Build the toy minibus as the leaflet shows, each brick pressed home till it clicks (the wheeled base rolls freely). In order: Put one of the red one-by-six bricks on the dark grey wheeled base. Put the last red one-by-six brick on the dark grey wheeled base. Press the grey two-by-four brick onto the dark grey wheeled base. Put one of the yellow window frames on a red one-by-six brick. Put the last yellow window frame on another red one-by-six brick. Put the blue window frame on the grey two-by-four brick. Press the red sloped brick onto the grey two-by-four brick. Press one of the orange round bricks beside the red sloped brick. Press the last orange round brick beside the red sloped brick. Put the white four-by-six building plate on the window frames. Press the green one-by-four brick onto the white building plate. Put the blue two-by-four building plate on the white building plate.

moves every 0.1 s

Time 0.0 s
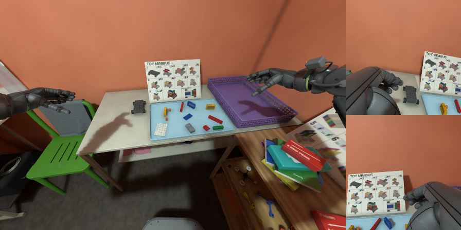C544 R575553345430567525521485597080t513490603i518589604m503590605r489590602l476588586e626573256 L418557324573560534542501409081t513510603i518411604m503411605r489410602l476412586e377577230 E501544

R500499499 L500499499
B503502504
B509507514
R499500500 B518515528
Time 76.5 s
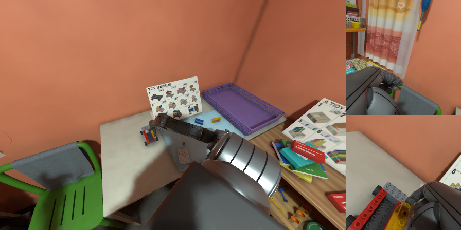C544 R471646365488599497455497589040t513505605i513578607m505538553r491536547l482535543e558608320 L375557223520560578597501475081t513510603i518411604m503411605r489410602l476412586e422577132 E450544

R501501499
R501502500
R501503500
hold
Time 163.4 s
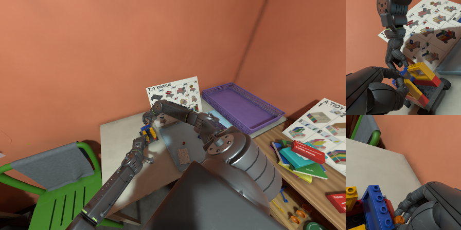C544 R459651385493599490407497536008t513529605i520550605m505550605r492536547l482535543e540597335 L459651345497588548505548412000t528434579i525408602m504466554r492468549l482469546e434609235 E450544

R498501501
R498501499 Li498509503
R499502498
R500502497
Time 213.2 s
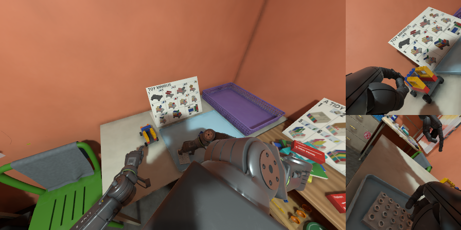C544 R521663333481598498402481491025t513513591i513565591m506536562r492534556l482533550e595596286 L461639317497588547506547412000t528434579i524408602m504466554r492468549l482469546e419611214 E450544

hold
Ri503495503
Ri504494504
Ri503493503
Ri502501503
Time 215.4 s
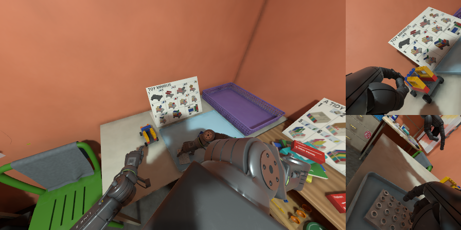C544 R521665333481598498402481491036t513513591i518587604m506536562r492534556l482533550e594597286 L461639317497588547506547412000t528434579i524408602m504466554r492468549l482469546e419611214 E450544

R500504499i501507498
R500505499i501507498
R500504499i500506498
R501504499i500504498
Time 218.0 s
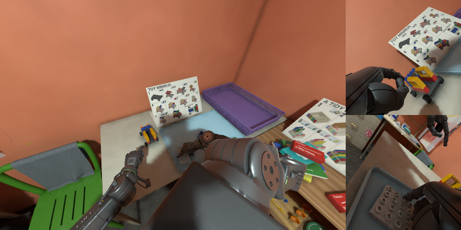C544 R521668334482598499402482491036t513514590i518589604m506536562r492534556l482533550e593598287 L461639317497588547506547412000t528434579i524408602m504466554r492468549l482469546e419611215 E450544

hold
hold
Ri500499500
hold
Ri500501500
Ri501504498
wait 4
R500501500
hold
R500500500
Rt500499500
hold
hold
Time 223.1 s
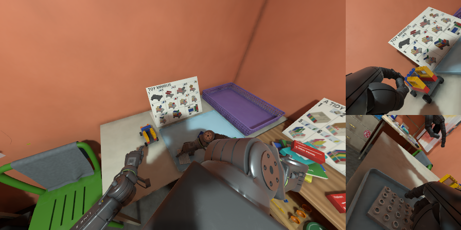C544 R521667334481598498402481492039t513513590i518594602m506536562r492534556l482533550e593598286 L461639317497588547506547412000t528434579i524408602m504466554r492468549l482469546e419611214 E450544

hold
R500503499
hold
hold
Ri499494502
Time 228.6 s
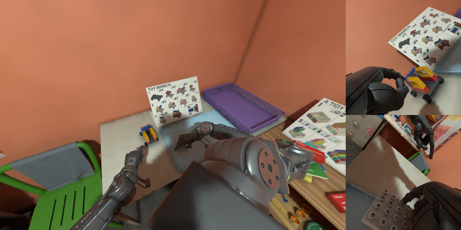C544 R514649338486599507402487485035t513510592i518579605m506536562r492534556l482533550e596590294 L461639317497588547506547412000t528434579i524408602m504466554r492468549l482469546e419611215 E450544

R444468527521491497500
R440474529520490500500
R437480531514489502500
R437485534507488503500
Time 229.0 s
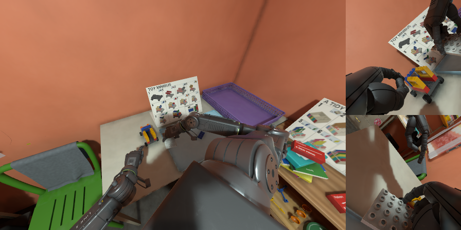C544 R496640348486596525404493473035t513510592i518579606m506536562r492534556l482533550e588588312 L461639317497588547506547412000t528434579i524408602m504466554r492468549l482469546e419611214 E450544

R440491536497489501500e442511551
R443494536488489500500
R448497532482490498500
R452499527479490496500
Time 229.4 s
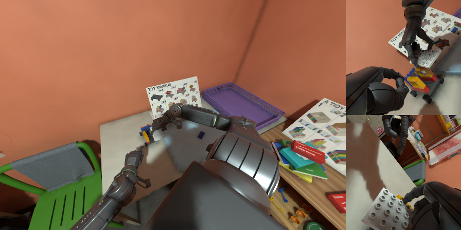C544 R478639359484598515408491463035t513510592i518579606m506536562r492534556l482533550e569593326 L461639317497588547506547412000t528434579i524408602m504466554r492468549l482469546e419611214 E450544

R458502521479491495500e424514525
R464504517481493495500e431504522
R473507512487495496500e447498517
R482509508492497497500e463497511
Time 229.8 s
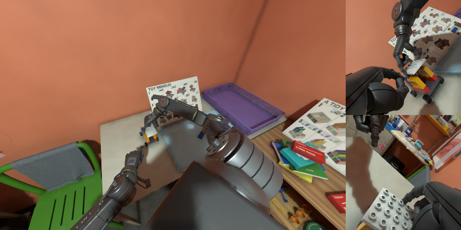C544 R466641365489599492410487458035t513510592i518579606m506536562r492534556l482533550e547597333 L461639317497588547506547412000t528434579i524408602m504466554r492468549l482469546e419611214 E450544

R490507504496498499500e478498506
R496504501
hold
R500499499501500500500
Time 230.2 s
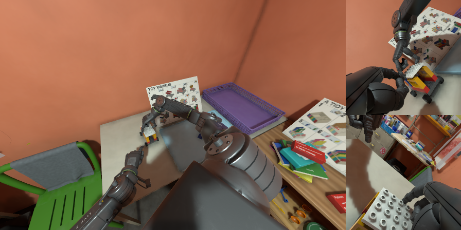C544 R464643366490599488411486457035t513510592i518579606m506536562r492534556l482533550e542596335 L461639317497588547506547412000t528434579i524408602m504466554r492468549l482469546e419611214 E450544

hold
hold
hold
R500500497502500500500
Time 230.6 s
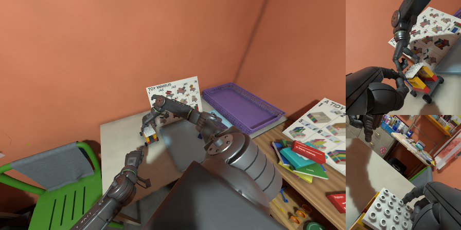C544 R464643366491599489411487457035t513510592i518579606m506536562r492534556l482533550e542596335 L461639317497588547506547412000t528434579i524408602m504466554r492468549l482469546e419611214 E450544

R501501496e504497501
R501501496502500500500e504495502
R501502497e502494503
R500502498
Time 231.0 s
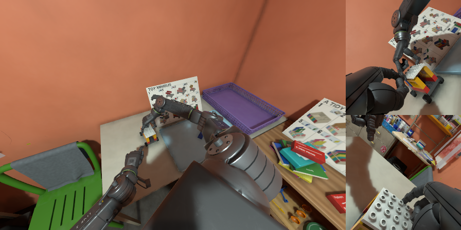C544 R464644366491599491411488456035t513510592i518579606m506536562r492534556l482533550e544595335 L461639317497588547506547412000t528434579i524408602m504466554r492468549l482469546e419611214 E450544

R500502499
hold
hold
hold
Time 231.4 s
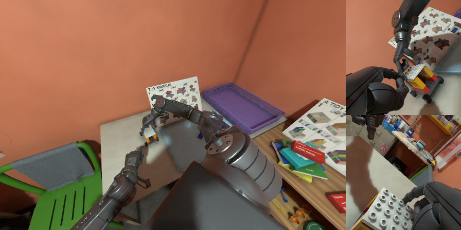C544 R464644366491599491411488456035t513510592i518579606m506536562r492534556l482533550e544594336 L461639317497588547506547412000t528434579i524408602m504466554r492468549l482469546e419611214 E450544

Rt500501500i500505500
Ri501510498
Ri501513496
Rt500499500i501513496
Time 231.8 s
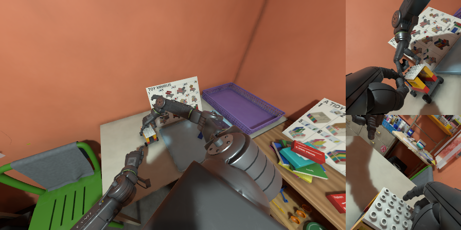C544 R464644366491599491411488456040t513510592i519589603m506536562r492534556l482533550e544594335 L461639317497588547506547412000t528434579i524408602m504466554r492468549l482469546e419611214 E450544

Rt500499500i500505498
Ri500501500
Ri500501500
Rt500501500i500501500
Ri500501500
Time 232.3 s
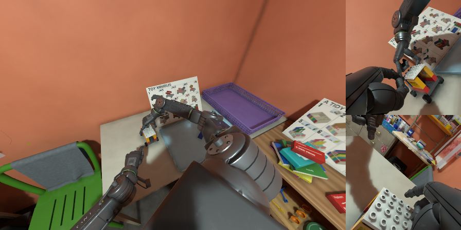C544 R464644366491599491411488456043t513510592i519595602m506536562r492534556l482533550e544594335 L461639317497588547506547412000t528434579i524408602m504466554r492468549l482469546e419611214 E450544

hold
hold
R500495498
R500490498501500500500
R499488497502499498500
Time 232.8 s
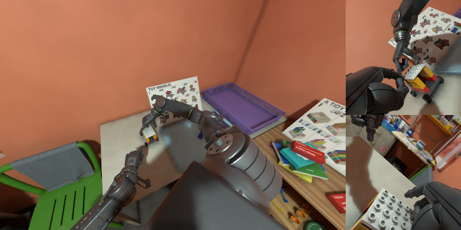C544 R464643366491599491411488456042t513510592i519595602m506536562r492534556l482533550e544594335 L461639317497588547506547412000t528434579i524408602m504466554r492468549l482469546e419611214 E450544

R498488496504497497500
R497489495505495496500
R497490495506495496500e497491506
R497491496506495496500i499501500e497489507
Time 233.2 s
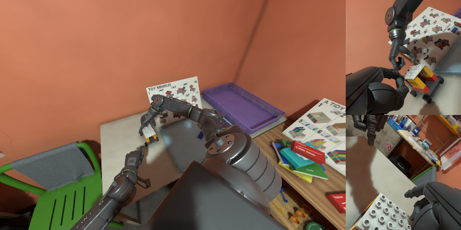C544 R463640365495600496413494452042t513510592i519595602m506536562r492534556l482533550e544592337 L461639317497588547506547412000t528434579i524408602m504466554r492468549l482469546e419611214 E450544

R498492496505496496500e498489507
hold
hold
hold
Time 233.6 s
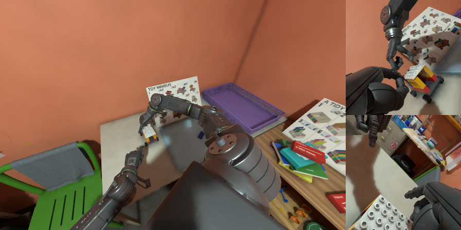C544 R463638364498600500414498449042t513510592i518594602m506536562r492534556l482533550e544589338 L461639317497588547506547412000t528434579i524408602m504466554r492468549l482469546e419611214 E450544

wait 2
Rt500498503i500501500m500500504
Rt501493509i501499501m499503518
Rt501486512i502496502m498520536
Rt501482509m499547538
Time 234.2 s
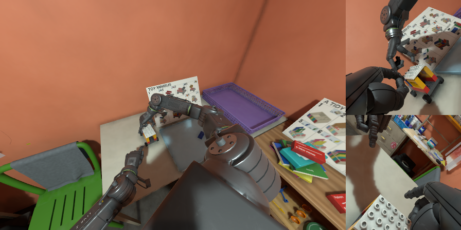C544 R463638364498600500414498449049t514504600i519592603m505538580r492534556l482533550e544589338 L461639317497588547506547412000t528434579i524408602m504466554r492468549l482469546e419611214 E450544

Rt501486503i501497501m500546525
Rt499493500m502536508
Rt498498499m501517500
Rt498499500
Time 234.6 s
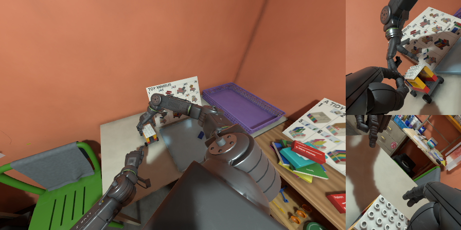C544 R463638364498600500414498449080t514490604i520589604m505587606r492534556l482533550e544589338 L461639317497588547506547412000t528434579i524408602m504466554r492468549l482469546e419611214 E450544

Rm500503500
Rt500506501i500495501m500498500
R500498498t500512501i500488501m500492500
Rt500516501i500485501m500488500
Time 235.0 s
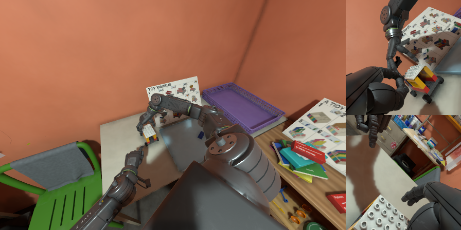C544 R463638364498600500414498449072t513498605i520581605m505585605r492534556l482533550e544589338 L461639317497588547506547412000t528434579i524408602m504466554r492468549l482469546e419611214 E450544

R500500498t500512500i500487500m500488500
R500503499t500512500i500488500m500488500
Rt500507500i500490500m500488500
Rt500508500i500495500m500489500
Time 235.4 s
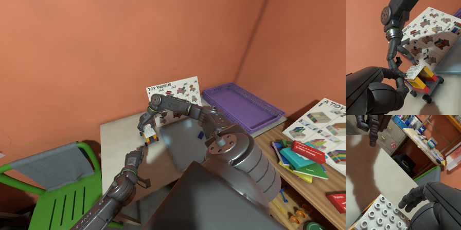C544 R463639364498600499414498449045t513511605i520566605m505570605r492534556l482533550e544589338 L461639317497588547506547412000t528434579i524408602m504466554r492468549l482469546e419611214 E450544

Ri500496500m500495500
Rt500502500i500499500
Rt501512498i500493499m500495498r500500498l500500499
Rt500501500i500499500m500498500r500500499l500499500
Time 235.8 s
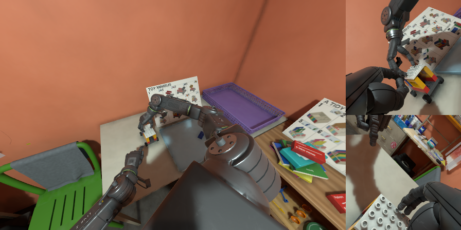C544 R463639364498600500414498449032t513518604i520562605m505564605r492534555l482533550e544590338 L461639317497588547506547412000t528434579i524408602m504466554r492468549l482469546e419611214 E450544

Rt500510499i500494500m500494499r500500499l500500499
Rt499495501i500503501m500501501r500500501l500500501
Ri500502500
hold
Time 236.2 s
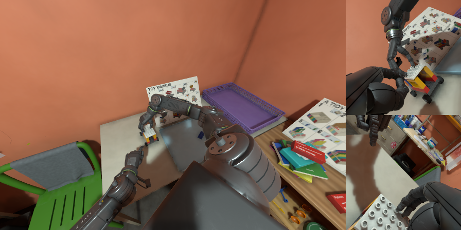C544 R463639364498600500414498449034t512516605i520563605m505564605r492534555l482533550e544590338 L461639317497588547506547412000t528434579i524408602m504466554r492468549l482469546e419611214 E450544

hold
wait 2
R500500498
R500502498
R500505498
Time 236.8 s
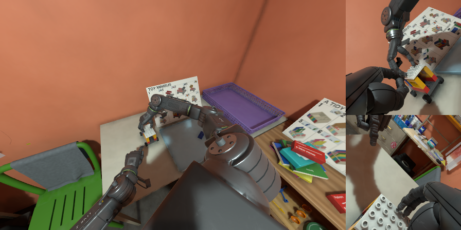C544 R463640364498600500414498449036t512515605i520564605m505564605r492534555l482533551e544590338 L461639317497588547506547412000t528434579i524408602m504466554r492468549l482469546e419611214 E450544

R500506499
R500507499
R501509498m501500500
R501512498t501500500
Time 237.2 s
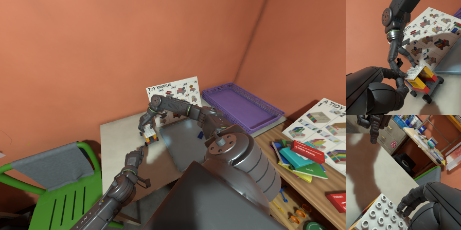C544 R462640365498600500414498449037t512514604i520564605m505564605r492534555l482533551e543590339 L461639317497588547506547412000t528434579i524408602m504466554r492468549l482469546e419611215 E450544

R501514499
R500516499
R501517499
R501518499m500501502
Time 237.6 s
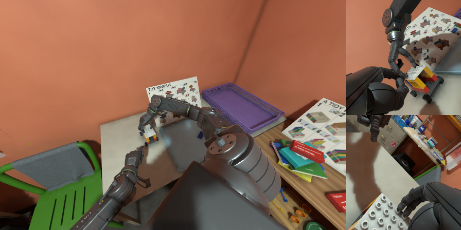C543 R462641365498600501414498449037t512513604i520563605m505563604r492534555l482533551e542591339 L461639318497588547506547412000t528434579i524408602m504466554r492468549l482469546e419611216 E450544

R501519499i500501501m500502502
R501520499t502502500
Rm501503502
hold
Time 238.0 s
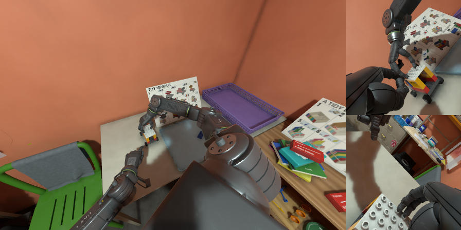C543 R462641366498600501414499449037t512513604i520563605m505563604r492534555l482533551e542591340 L461639318497588547505547412000t528434579i524408602m504466554r492468549l482469546e418611216 E450544

R499502502500500500500t503502501i501503500m501504502
hold
Rt503502501m501504502 L499501502
R500502500499500500500m500504502
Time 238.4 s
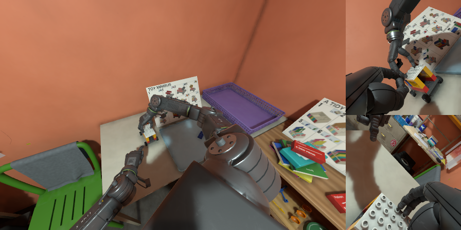C544 R462641365498600502414499450038t512514604i520566605m506564605r492534555l482533551e543590338 L461639317497588546506547412000t528434579i524408602m504466554r492468549l482469546e419611215 E450544

Rt502502501i500499500
Rm500504502
R500501498t502501501
R500500499m500504501
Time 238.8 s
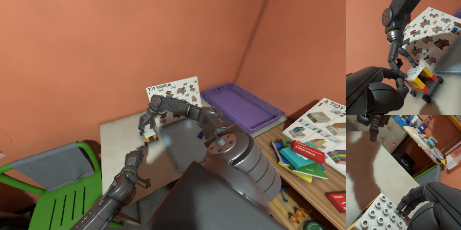C544 R462641365498600501414499449037t513515605i520565605m506565606r492534555l482533551e543590338 L461639317497588547506547412000t528434579i524408602m504466554r492468549l482469546e419611215 E450544

R500500499t502500500
R500499499
R503496498500501500500t500507499i500495500m500494500
R508488498501503501500t499507499m500493499
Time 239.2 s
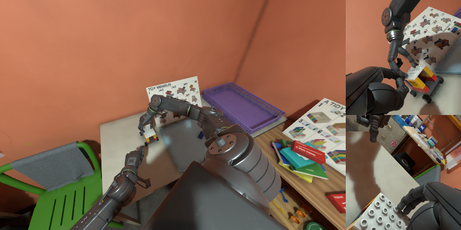C544 R462641365498600501414499450037t514516605i520564605m506567607r492534555l482533551e543590338 L461639317497588547506547412000t528434579i524408602m504466554r492468549l482469546e419611214 E450544

R519482498503506502500i500495500m500492499
R536480498505512504500t499504499i499497499m499495498l501500499
R551483496508517506500t501519494i498490497m499489496r500500498l501500498
R561487495509520507500t500501500i500499500m500498499r499500500l500500499
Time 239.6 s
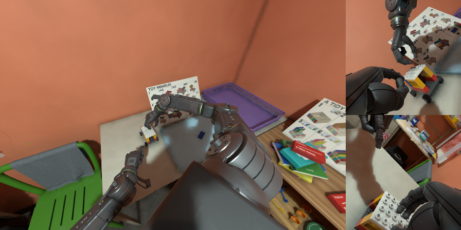C544 R474635365494600508407498462012t513530602i519555604m505555604r492534555l482533549e557585337 L461639317497588547506547412000t528434579i524408602m504466554r492468549l482469546e419611214 E450544

R565489494510521507500t501511497i500494499m500494498r500500499l500500499
R566492493510521507500t499490503i501504502m500503502r500500501l500500501
R565493491510521506500i500501501e531388492
R566495493510523505500
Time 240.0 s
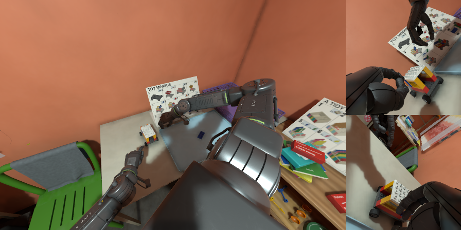C544 R493633363489597521402493483019t513524604i520556605m505556605r492534555l482533550e577557334 L461639317497588547505547412000t528434579i524408602m504466554r492468549l482469546e419611214 E450544

R571497496509525503500
R577498499508527502500
R579500498506527502500
R579501497505527502500
